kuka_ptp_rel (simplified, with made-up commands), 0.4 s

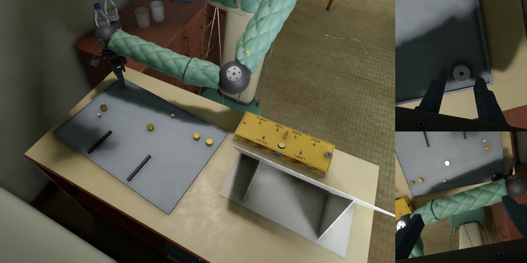R joints 115 35 -94 101 -69 96 -113, 736 -83 1364, 0 0 -100, 0 -100 0, 110. L joints 58 1 -79 88 57 -97 52, 646 -273 873, 0 0 -100, -49 -87 0, 38. Torso joints 773. Camera 1184 457 1660, -49 -30 -82, -53 85 1

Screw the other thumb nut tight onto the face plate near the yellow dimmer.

L: PTP_REL {A1 -1.06, A2 -0.06, A3 -1.05, A4 -1.47, A5 -0.98, A6 1.63, A7 -0.73}
